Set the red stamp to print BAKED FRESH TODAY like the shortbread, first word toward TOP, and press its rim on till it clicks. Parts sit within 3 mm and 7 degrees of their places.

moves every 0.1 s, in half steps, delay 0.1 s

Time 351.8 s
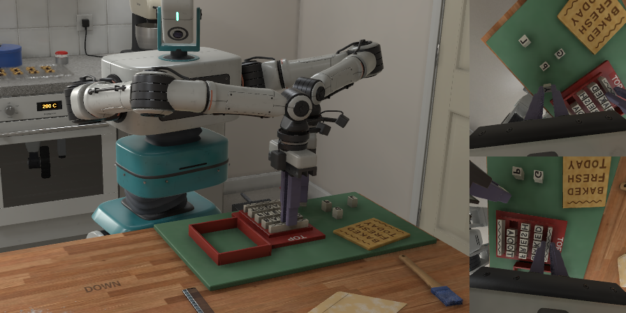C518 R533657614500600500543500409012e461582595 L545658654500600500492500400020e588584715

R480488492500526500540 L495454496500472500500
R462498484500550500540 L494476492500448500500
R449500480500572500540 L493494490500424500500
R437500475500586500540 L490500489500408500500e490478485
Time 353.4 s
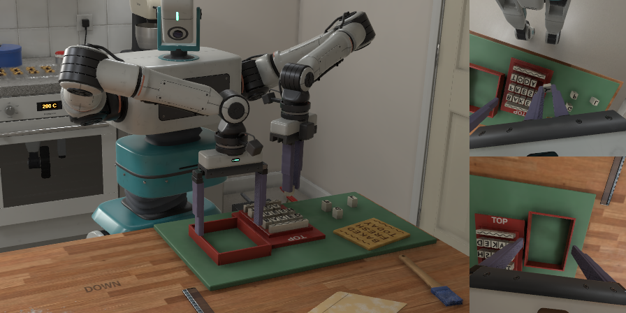C518 R500659601500600500409500458128e429571586 L536652644500600500546500589020e576564703

L489498488500398500500
L489500488500404500500
L490502489500414500500
L494502492500438500500
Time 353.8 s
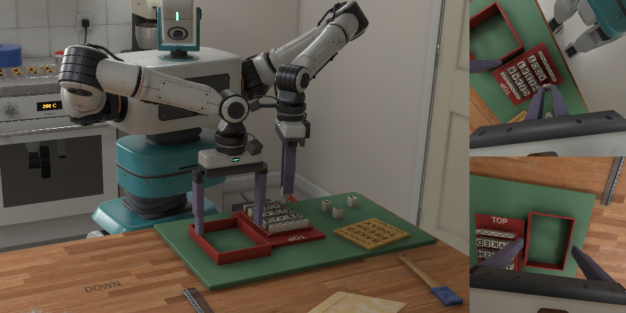C518 R500658601500600500409500458128e429571586 L534652641500600500482500598020e572560701

L497506495500462500500
L499512498500482500500
L500518500
hold
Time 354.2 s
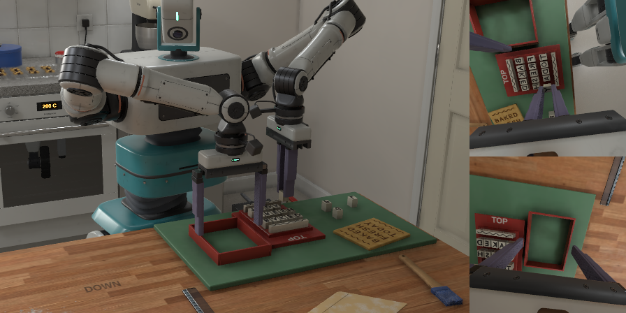C518 R500658601500600500409500457128e429571586 L533654640500600500458500591020e570558699

L500504500498500501500
hold
hold
R500512500 L499514498502500499500
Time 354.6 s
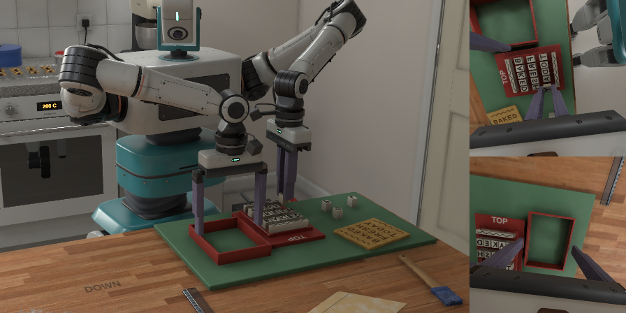C518 R500658601500600500409500457128e429571586 L533655640500600500458500591020e571558699

R500524500 L497526499
R500526500 L499528498
R500520500 L500522500
R500514500 L498518501
